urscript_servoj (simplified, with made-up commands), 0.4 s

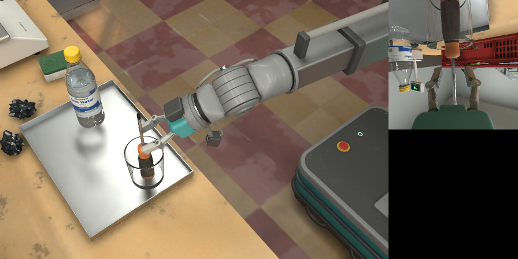R joints -81 113 113 -27 -36 32, 243 844 141, 39 76 -52, -89 46 1, 39. Torso joints 543. Camera -197 1062 801, 48 -37 -79, -60 -80 0
servoj([-1.4052, 0.113, 0.113, -0.4708, -0.6199, 0.5661])
rq_move(113)
set_torso([0.543])

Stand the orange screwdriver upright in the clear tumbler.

servoj([-1.4117, 0.105, 0.105, -0.4777, -0.6239, 0.5750])
